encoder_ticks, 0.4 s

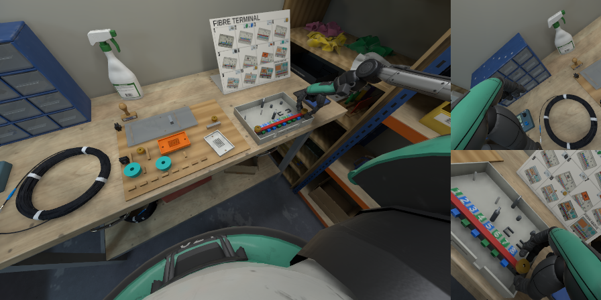R joints 50 89 -61 88 112 -44 -37, 464 -496 955, 0 0 -100, 92 39 0, 31, tips 15 24 124, 24 70 125, 6 69 125, -10 40 65, -22 39 58. L joints 94 86 -41 117 89 -105 37, 361 378 1302, 0 -1 -100, -99 -16 0, 96, tips 15 12 123, 21 -106 124, 4 -106 125, -13 -107 122, -28 -104 102. Torso joints 319. Base. Head -18 52. Camera 94 -23 1364, 54 -19 -82, -30 -95 2
2614,3063,1356,3044,3322,1551,1632,31,15,24,124,24,70,125,6,69,125,-10,40,65,-22,39,58,3113,3027,1582,3375,3060,851,2465,96,15,12,123,21,-106,124,4,-106,125,-13,-107,122,-28,-104,102,319,0,0,2048,1848,2639

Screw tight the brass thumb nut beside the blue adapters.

2744,2859,1351,2714,3413,1132,1039,31,15,24,124,24,69,125,6,69,125,-10,40,65,-21,39,59,3112,3028,1582,3376,3060,853,2464,96,15,12,123,21,-106,124,4,-106,125,-13,-107,122,-28,-104,102,319,0,0,2048,1848,2639
